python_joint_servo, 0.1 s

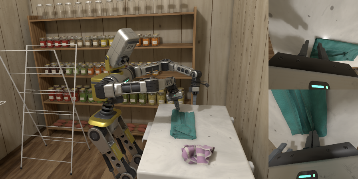R joints 95 -12 -101 72 -96 76 -15, 440 150 895, 25 5 -97, -95 -19 -25, 2. L joints 100 37 -107 71 -69 78 40, 548 213 922, -1 -18 -98, 16 -97 18, 31. Torso joints 368. Base. Camera 724 -1401 1535, -35 89 -30, 93 36 -4
right.servo_j([1.657, -0.214, -1.757, 1.260, -1.679, 1.334, -0.267])
right.gripper.move(0.002)
left.servo_j([1.752, 0.643, -1.869, 1.235, -1.208, 1.358, 0.694])
left.gripper.move(0.031)
torso.move(0.368)
base.move(0.000, 0.000, 0.000)

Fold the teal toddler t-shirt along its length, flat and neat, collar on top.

right.servo_j([1.629, -0.238, -1.769, 1.191, -1.682, 1.317, -0.288])
left.servo_j([1.752, 0.644, -1.869, 1.236, -1.209, 1.358, 0.694])
